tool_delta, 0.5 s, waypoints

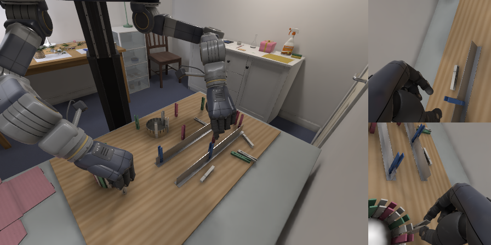R -146 393 255, 0 100 0, 100 0 5, 1, tips 15 34 124, 16 56 126, 6 44 73, -10 40 65, -21 39 59. L 112 344 400, 16 99 0, -4 1 100, 14, tips 15 -26 124, 15 -68 125, 6 -43 74, -10 -40 66, -21 -40 59. Base. Camera 473, 3 61 79, 100 -4 0

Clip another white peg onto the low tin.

R500500449500500498499t502518494i503484494m500500494r500500494l501501495 L474571503497518482500t501500499i500500500m500500500l500500500 B500500500
